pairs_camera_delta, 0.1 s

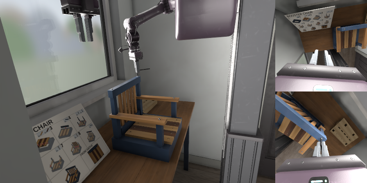R 0 -135 1047, 15 94 31, -36 -24 90, 5. L -174 -180 546, 7 96 29, 61 -27 74, 20. Base. Camera 546, -7 -96 -29

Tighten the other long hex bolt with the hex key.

R: position x=+0 y=+4 z=+2 rotation rx=+0.0 ry=+0.0 rz=+0.1 grip=-1 | L: position x=+0 y=+0 z=+0 | base forward=+0 left=+0 turn_left=+0.0
